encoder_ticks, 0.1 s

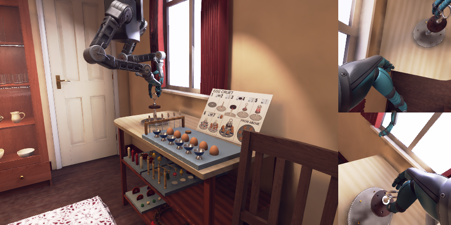R joints -27 34 -39 122 11 -44 -8, 207 -64 203, -1 0 -100, 58 82 0, 50, tips 15 14 124, 24 79 126, 7 79 125, -10 40 67. L joints -39 19 -7 138 9 -104 12, 143 241 284, -70 11 -71, -71 5 70, 96, tips 15 12 123, 21 -106 124, 4 -106 125, -13 -107 122. Torso joints 714. Base. Camera 530 -1706 436, -13 97 -21, 99 13 -1
1742,2437,1599,3440,2174,1551,1956,50,15,14,124,24,79,126,7,79,125,-10,40,67,1605,2260,1967,3618,2152,862,2187,96,15,12,123,21,-106,124,4,-106,125,-13,-107,122,714,0,0,2048

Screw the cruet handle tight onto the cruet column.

1768,2457,1568,3453,2206,1537,1922,50,15,14,124,23,79,126,6,79,125,-10,40,66,1605,2260,1968,3618,2153,862,2186,96,15,12,123,21,-106,124,4,-106,125,-13,-107,122,714,0,0,2048
